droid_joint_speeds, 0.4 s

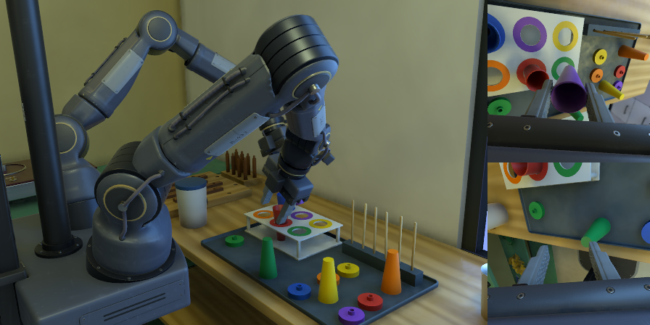R joints 42 38 49 115 -28 42 22, 409 -131 966, 0 50 -87, 0 -87 -50, 53. L joints -19 52 -8 78 20 50 2, 553 -21 985, 0 -49 -87, 0 -87 49, 42. Torso joints 573. Base. Camera -244 -947 1380, 55 78 -28, 81 -58 -4

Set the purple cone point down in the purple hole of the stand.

[-0.82, -0.12, -0.50, 0.08, -0.60, 0.12, 0.88, 0.52, -0.36, 0.35, -0.41, -0.59, -0.43, 0.44, 0.49, 0.66, -0.001, 0.000, 0.000, 0.000]
